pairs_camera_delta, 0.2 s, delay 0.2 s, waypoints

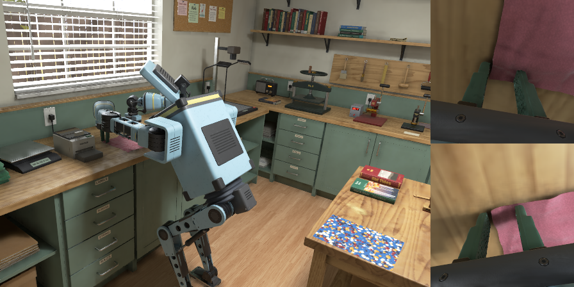R -547 -77 2220, -7 94 34, 82 25 -51, 34. L -673 -22 2041, -7 94 33, 82 25 -51, 33. Base. Camera 735, 7 -94 -34

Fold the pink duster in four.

R: position x=+1 y=+12 z=+4 rotation rx=+0.0 ry=-0.4 rz=-0.1 | L: position x=+0 y=+11 z=+4 rotation rx=+0.0 ry=+0.2 rz=-0.5 | base forward=+0 left=+0 turn_left=+0.0
